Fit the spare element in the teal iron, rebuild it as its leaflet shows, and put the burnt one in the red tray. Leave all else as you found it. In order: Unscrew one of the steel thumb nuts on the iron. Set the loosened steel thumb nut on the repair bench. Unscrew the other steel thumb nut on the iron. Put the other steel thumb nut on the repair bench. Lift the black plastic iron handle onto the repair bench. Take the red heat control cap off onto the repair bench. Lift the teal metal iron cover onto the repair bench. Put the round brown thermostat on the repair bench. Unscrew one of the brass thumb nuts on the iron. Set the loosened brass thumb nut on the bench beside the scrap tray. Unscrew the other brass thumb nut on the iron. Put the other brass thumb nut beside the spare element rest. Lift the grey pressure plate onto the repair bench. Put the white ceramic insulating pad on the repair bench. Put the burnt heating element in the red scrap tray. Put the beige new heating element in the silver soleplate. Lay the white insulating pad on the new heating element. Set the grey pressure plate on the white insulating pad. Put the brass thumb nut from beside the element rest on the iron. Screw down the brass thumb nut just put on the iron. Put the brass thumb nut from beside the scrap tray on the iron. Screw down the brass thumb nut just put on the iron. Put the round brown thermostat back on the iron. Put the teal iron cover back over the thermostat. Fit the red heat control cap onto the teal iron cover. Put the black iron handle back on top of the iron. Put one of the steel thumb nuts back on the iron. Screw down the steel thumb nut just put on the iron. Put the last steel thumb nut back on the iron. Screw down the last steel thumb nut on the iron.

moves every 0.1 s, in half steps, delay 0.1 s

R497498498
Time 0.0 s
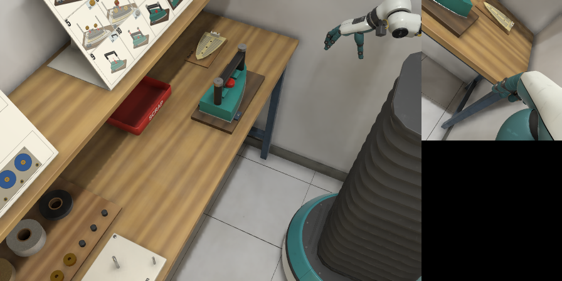C553 R620734525500600500409500542096t515488623i521606624m504606625r487607622l472604602e719692495

R497492498
R497478498e502478507
R498464499e502462504
R497458500e500456500
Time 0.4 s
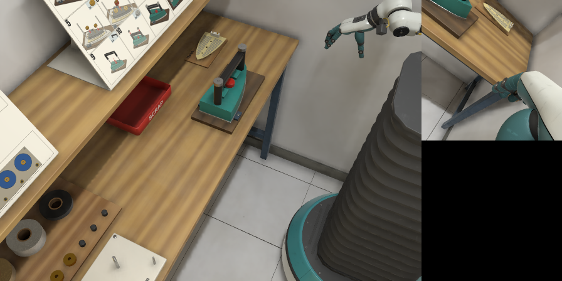C553 R620730525500600500409500542096t515488623i521606624m504606625r487607622l472604602e720689496

R498472499e500466497
R497488498
hold
hold
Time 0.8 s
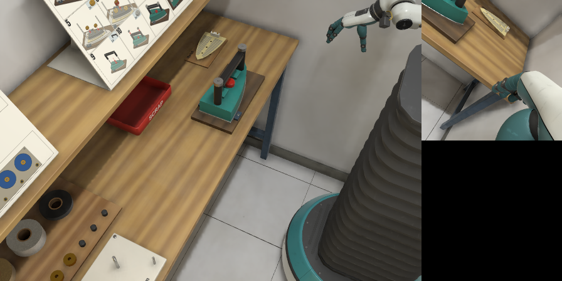C553 R620727524500600500409500542096t515488623i521606624m504606625r487607622l472604602e719685495

hold
hold
R490488497500514500500t500502501i500498501m500498500r500498500l500498501
R482478497500526500500t500512501i500488501m500488500r500488500l500491505
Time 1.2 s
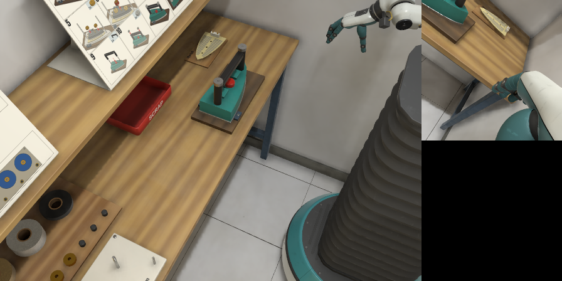C553 R620727525500600500409500542096t515488623i521606624m504606625r487607622l472604602e719685495

R479474494500532500500t500511501l500492504
R481476495501528498500t500513500i500488500m500488500r500489500l501493503
R487484498501518498500t500511500i500489500m500488500r500488500l501489503
R493492500t500513500i500488500m500488500r500488500l500487502
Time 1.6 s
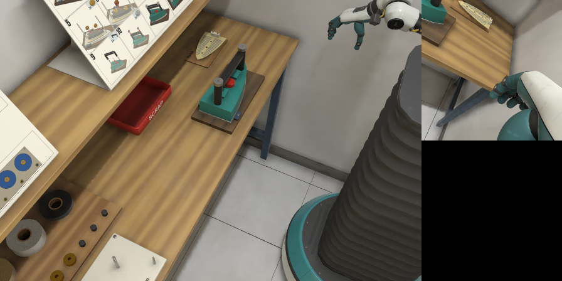C553 R616722524499600500420500560075t515502624i521591625m504593625r488593622l473593608e709695484

Rt500514500i500488500m500488500r500488500l499488501
Rt500506500i500498500m500499500r500495500l499497499
Rt501525496i500489499m500494499r500495500l500499499
Rt500502500i500497500m500495500r500496500l500499499
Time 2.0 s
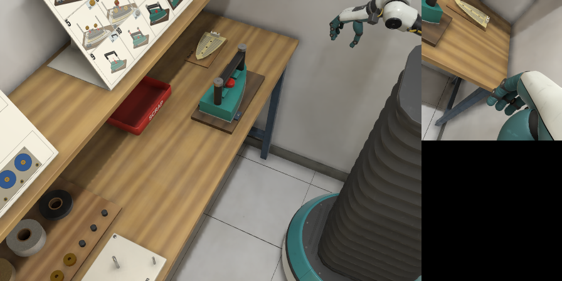C553 R616722524500600500420500561052t515515624i521580626m504582625r488581622l472581610e707697482

Rt501519496i500486498m500491499l500498500
R495496494t499491501i500502500m500498500
hold
R495496496i500506501
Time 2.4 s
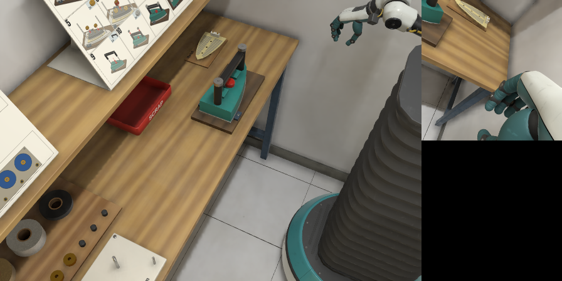C553 R616722524500600500420500561033t515526623i521572625m504575625r488577622l472579609e707697481

Rt500495501
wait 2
Ri500501500
Rt500495501i500506501m500503501r500497499
Rt500486502i501516502m501511502r500483491l501491499
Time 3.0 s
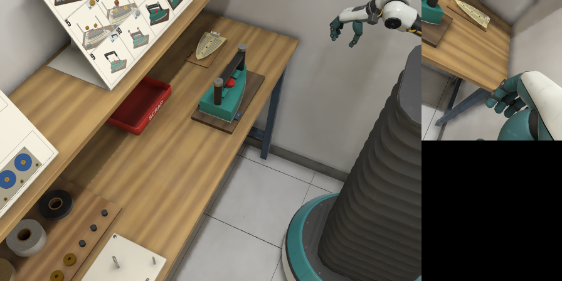C553 R616722524500600500420500561045t515517624i521577625m504577625r488577622l472579609e706697481

Rt500477500i502521501m501521502r501467473l504472489
Rt501476497i502519498m502525499r502468455l507462468
Ri502514497m502519498r502481456l505471458
Rr501495472l503487465
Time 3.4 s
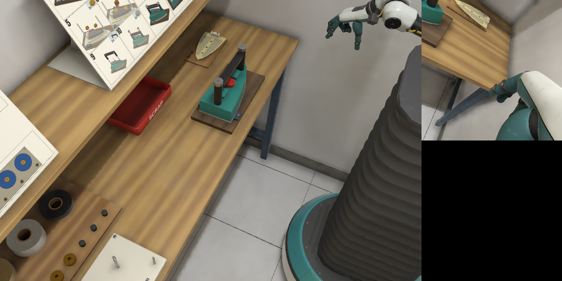C553 R616722524500600500420500561096t515491624i523600626m506603626r489540578l479540580e706697481

Rl500499481
Rm500501500r500501497
Rr500500499l500501497
Rr500500499l500500498 B500501500
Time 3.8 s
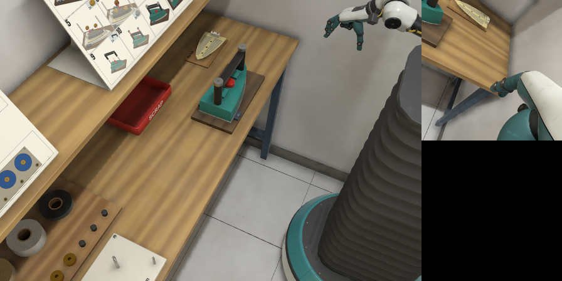C553 R616722524500600500420500561096t515488623i524605625m507606625r490540567l478539561e706697481

B503507502
B507516505
B510527507
Rl501500500 B514536509
